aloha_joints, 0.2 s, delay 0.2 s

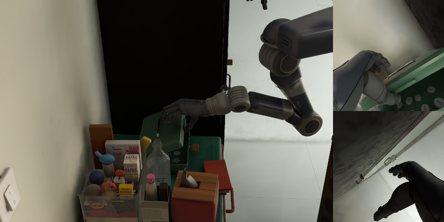R joints -6 111 -61 74 63 -115 70, 458 77 428, 0 0 -100, 100 0 0, 96, tips 15 -12 123, 21 106 124, 4 106 125, -13 107 122, -28 104 102. L joints 91 -23 -4 137 29 -49 -29, 198 524 147, 25 50 -83, -37 -74 -56, 71, tips 15 -1 124, 21 -88 126, 4 -88 125, -13 -89 122, -27 -87 110. Torso joints 663. Camera -1004 970 984, 81 -28 -52, -35 -94 -4
[1.584, -0.394, -0.071, 2.387, 0.503, -0.858, -0.510, 0.74, 0.015, -0.001, 0.124, 0.021, -0.088, 0.126, 0.004, -0.088, 0.125, -0.013, -0.089, 0.122, -0.027, -0.087, 0.110, -0.113, 1.935, -1.068, 1.294, 1.105, -2.014, 1.214, 1.00, 0.015, -0.012, 0.123, 0.021, 0.106, 0.124, 0.004, 0.106, 0.125, -0.013, 0.107, 0.122, -0.028, 0.104, 0.102, 0.663]

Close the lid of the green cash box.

[1.242, -0.699, 0.184, 2.231, 1.318, -0.287, -1.220, 0.69, 0.016, -0.007, 0.124, 0.021, -0.088, 0.126, 0.004, -0.088, 0.125, -0.013, -0.089, 0.122, -0.028, -0.091, 0.108, -0.113, 1.938, -1.067, 1.293, 1.106, -2.014, 1.213, 1.00, 0.015, -0.012, 0.123, 0.021, 0.106, 0.124, 0.004, 0.106, 0.125, -0.013, 0.107, 0.122, -0.028, 0.104, 0.102, 0.662]
